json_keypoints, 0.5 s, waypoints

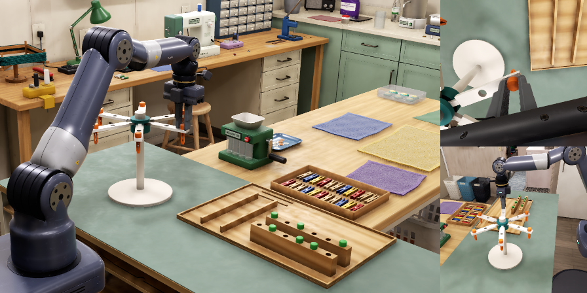R 620 115 254, -1 0 -100, 18 -98 0, 17. Base. Camera -689 -1161 869, 71 61 -35, 66 -75 4
{"arm": {"points": [621.4, 114.2, 374.1, 617.0, 132.8, 254.2, 623.7, 96.2, 254.0]}, "base": [0.0, 0.0, 0.000]}

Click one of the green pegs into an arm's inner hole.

{"arm": {"points": [621.8, 112.8, 377.4, 615.8, 138.7, 257.8, 624.7, 89.3, 257.2]}, "base": [0.0, -0.2, 0.000]}
